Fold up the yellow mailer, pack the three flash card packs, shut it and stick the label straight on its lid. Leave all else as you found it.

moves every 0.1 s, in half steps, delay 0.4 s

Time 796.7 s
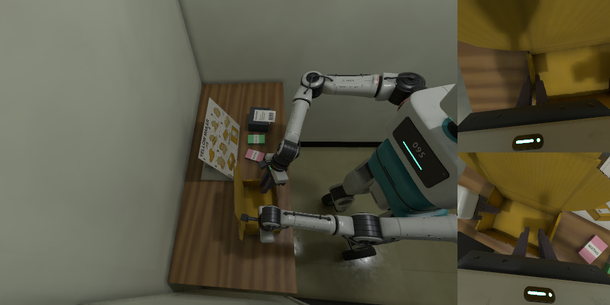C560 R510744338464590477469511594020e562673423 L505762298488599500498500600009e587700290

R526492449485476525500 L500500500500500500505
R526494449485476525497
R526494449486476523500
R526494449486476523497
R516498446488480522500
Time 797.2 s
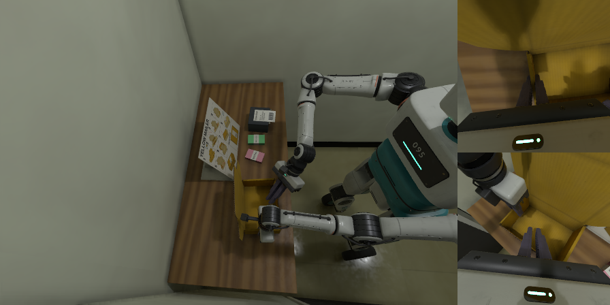C560 R518742323451574454443513581004e564678426 L504762299488599500498500600009e587700290

R500504442489484518500
R476514434493490511500
R454526428
R463534449
R486536482500500500500
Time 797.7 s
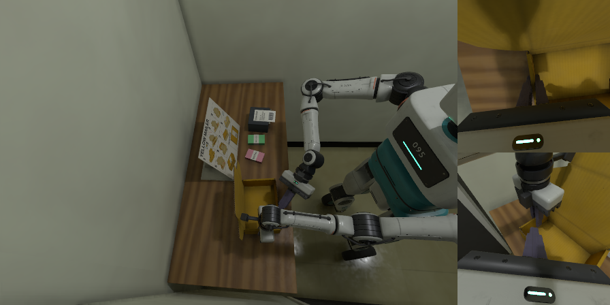C560 R522741309448559438428509569000e566687424 L505762299488599500498500600008e587700290

R497530503 L500506502
R500534508 L499512504
R500540508 L499518504
R500548508 L500522506
R499554510 L500528506
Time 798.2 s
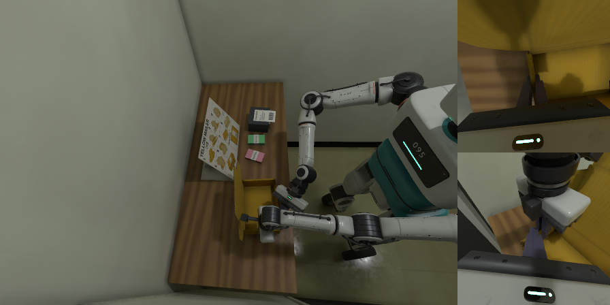C560 R515746299448555435426508567000e565691413 L504762298488599499498500600008e587700290

R502556509 L500530508
R502554507 L500528508
hold
L502528509
hold
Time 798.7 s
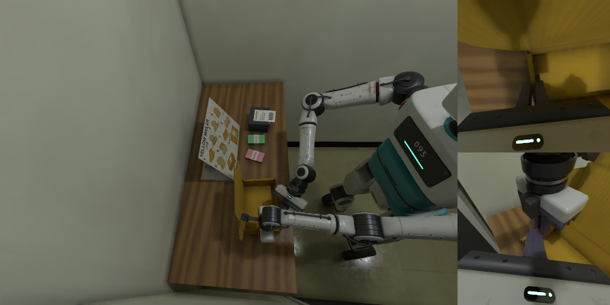C560 R515748299447553434426508567000e566694414 L504763298487599499498501600009e587700290

hold
R503522503 L502522507503500497520
R508492502 L501518504
R523474516 L501514502
R534462538503500497540 L502504500500500500500
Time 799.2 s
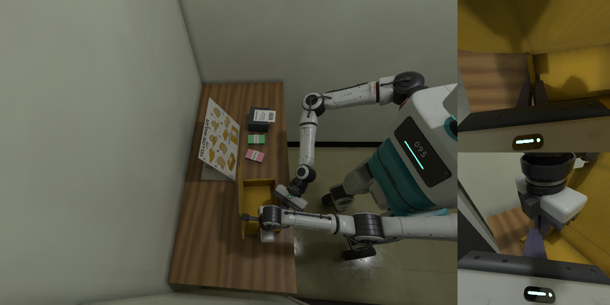C560 R515748299446553434426508567000e566695415 L504763298486599499498501600009e587700290

R537466549502500499540 L502468499499500510500
R539472547500500500540 L504436499499500518500
R535478542500500500540 L507426496500498523500
R518488525500500500540 L517422492499498527500e537550483
R504496509500500500539 L534428482497498526500e543554476
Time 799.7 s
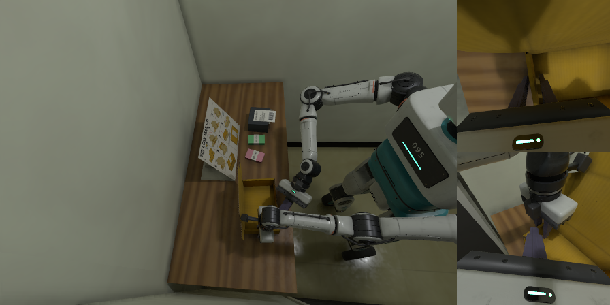C560 R521741306448557437427508567001e566688422 L504761299484599500499500600029e589704290

L560452466499496520500
R500502500 L584478454498494514500
L594494448499494510500
L595502450499494510500e583560482
L596516455499492510500e595556493
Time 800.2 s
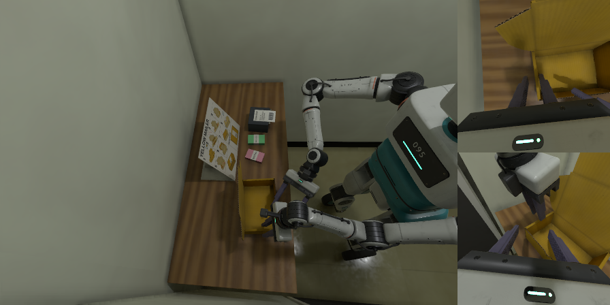C560 R526738312448557436426508567080e568687428 L512742295462592498496500600029e601719286

L597528461498492510500e609552495
L598534463497492512500
L598538463497492512500
L598540465499492510500
L586534470499494510500
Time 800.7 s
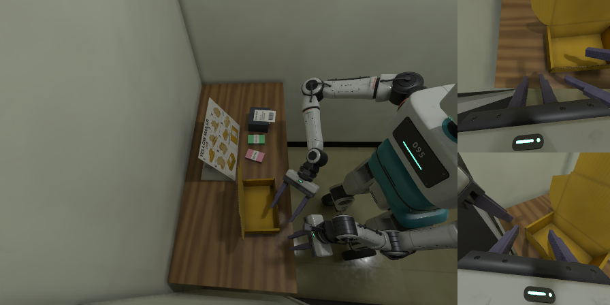C560 R526738312448557436426508567080e568687428 L538744282451587495490500600029e627736282

L552520482499496506500
hold
hold
hold
hold
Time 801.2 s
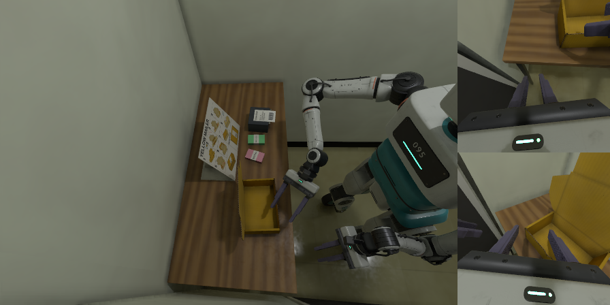C560 R526738312448557436426508567080e568687428 L561752274443582491484500599029e661741279

L500500500
R502498500
R504496501
hold
hold
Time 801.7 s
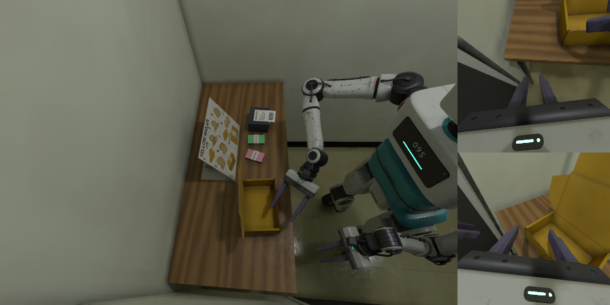C560 R526738312448557436426508567080e568687428 L561753274443582491484500599029e660741279

hold
R502502499500500498500
R505502495498500493500e496492499
R512506493491500485500e496486501
R519508488484502475500e497486503
R527506482476506463500e499488506
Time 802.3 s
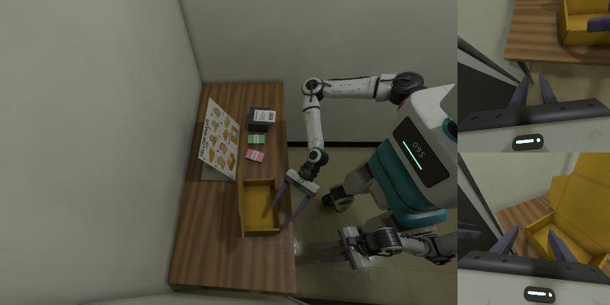C560 R527738312448557436427508567080e568687428 L561753274443582491484500599029e660741279

R533502477471508451500e497486503
R535494476465510442500e497480505
R531480475461516434500e495472505
R523464475455520426500e495472503
R510446476450524421500e498472510
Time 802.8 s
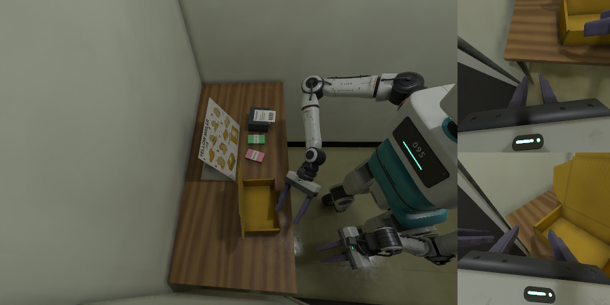C560 R533739308462558428436540566080e567683429 L561753274443582491484500599029e660741279

R492428482445528416500e498468510
R470410490439532414500e498466508
R442394502435536415500e498464508
R422384515432536419500e499466506
R398378534429538424500e500472506
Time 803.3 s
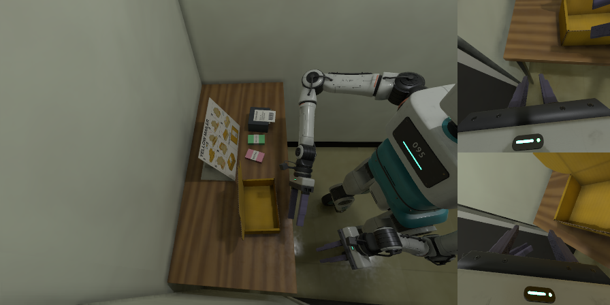C560 R537727301482540410499591541080e566676431 L561753274443582491484500599029e660741279

R385380555427538430500e502472509
R379386576427536440500e503474511
R381394593428534451500e502476509
R389406604430532459500e502480507
R403418605436530469500e503482505 Le504494501
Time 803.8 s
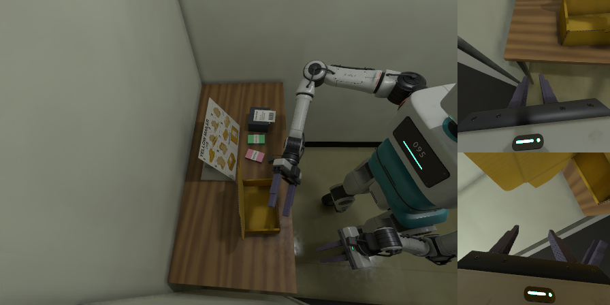C560 R513696308463497407568567471080e566667433 L561753274443582491484500599029e661740279

R420434601444526477500e503484505 Le502500500
R438450589455522484500e501490502
R454464573466516489500e501490502 Le498502500
R472474551475512494500e500494500
R487488528486506497500e500498500 Le498504500
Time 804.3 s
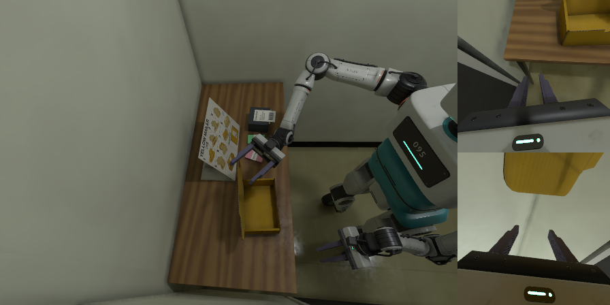C560 R483670338431463438566503425080e567661435 L561753274443582491484500599029e661740279

R496496509
hold
hold
hold
hold
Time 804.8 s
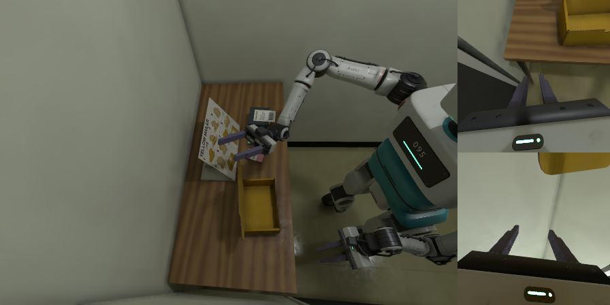C560 R478666348425457449561488422080e567659436 L561753274443582491484500599029e660741279

hold
R500504502499502498500
R493514511496502493500
R483530527492502483500
R473550547487504472500
R467570564479508462500e514512524
R468592576471510451500e514512524
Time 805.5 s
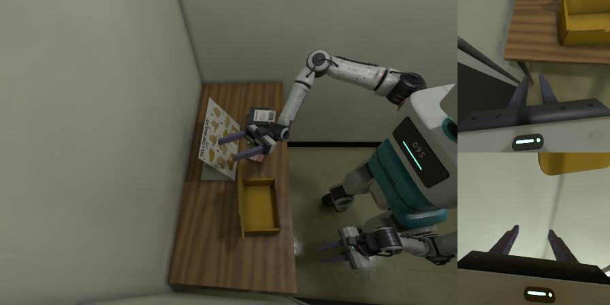C560 R478666348424458450560486421080e567660436 L561753274443582491484500599029e660741279

R471612590463512445500e517514529
R480626602456516439500e525520538
R492640610447522433500e527520538
R507644611437528432500e531520539
R520640608430534435500e530522535
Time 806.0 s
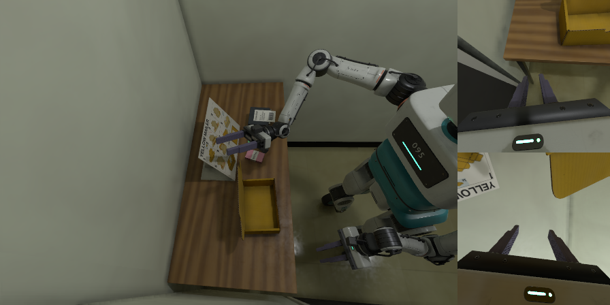C560 R470685364410478461544452424080e571663443 L561752274443582491484500599029e660741279

R527626598424540441500e527516530
R529602582418548450500e520516520
R522576566415558460500e507512506
R516552550416566466500
R515538531418570473500
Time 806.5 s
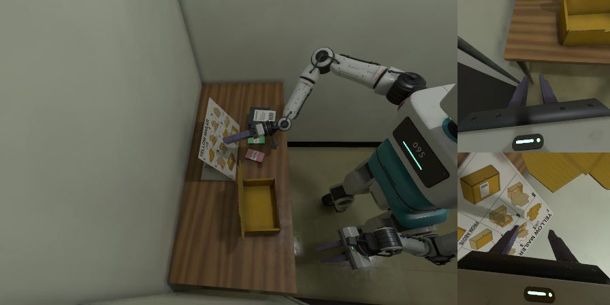C560 R471723394404522485484407466080e579669453 L561752274443582491484500599029e660741279

R521534516424574476500
R530534504428574475500
R540534490434572475500
R551536480441566472500
R557536469447560472500
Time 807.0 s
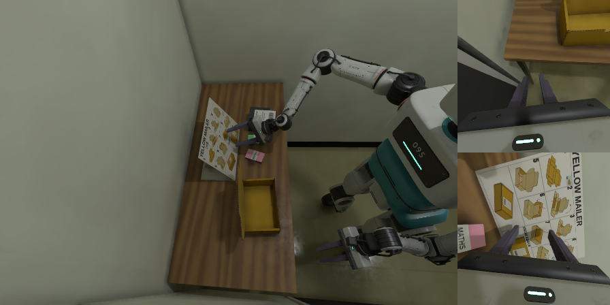C560 R477740408415551510463427558080e579674452 L561753274443582491484500599029e660741279

R560530466456556472500
R559524462464548472500
R555518463469540476500
R548512467476532479500
R538508475484524483500
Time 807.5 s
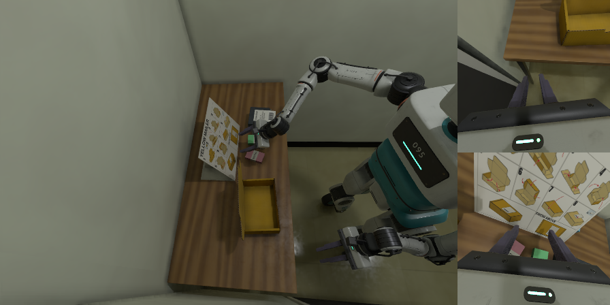C560 R490749403442579519505480598080e575678446 L561753274443582491484500599029e660741279

R526504480489516487500
R515502489494508492500
hold
hold
hold
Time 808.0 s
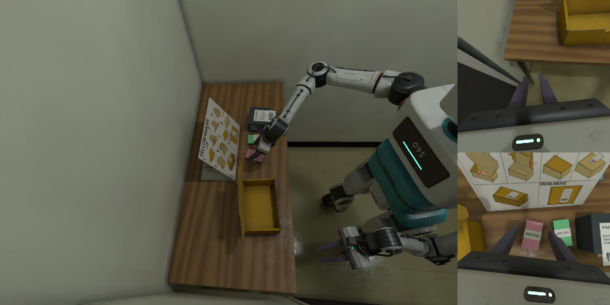C560 R503753394464592514535499594080e573680442 L561753274443582491484500599029e660741279

hold
R493530504
R488558507500502500500
R490562506e499518489
R493548504
R496528501
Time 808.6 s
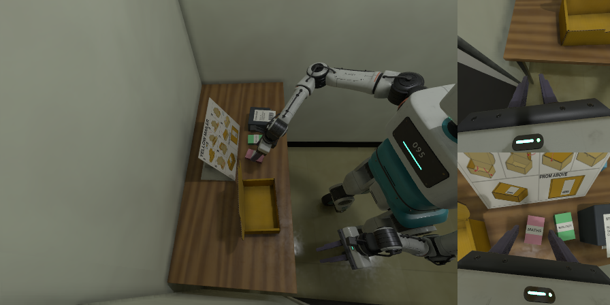C560 R504753393467593513537500593080e573681442 L561753274443582491484500599029e660741279

hold
hold
R500498502500500502460
R500498502500500500460
R500500500500500500460
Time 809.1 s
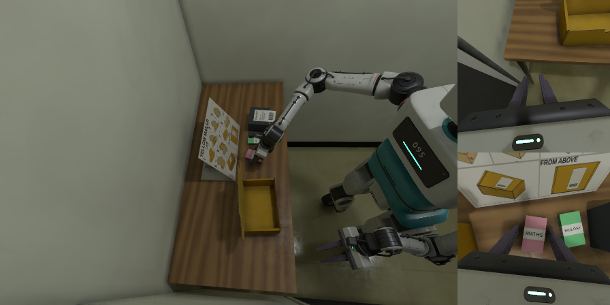C560 R502766394467593514537500593080e572684440 L561753274443582491484500599029e660741279

hold
R500500500500500500460
R502500500500500500490
R500500500500500500490
R500500500500500500490
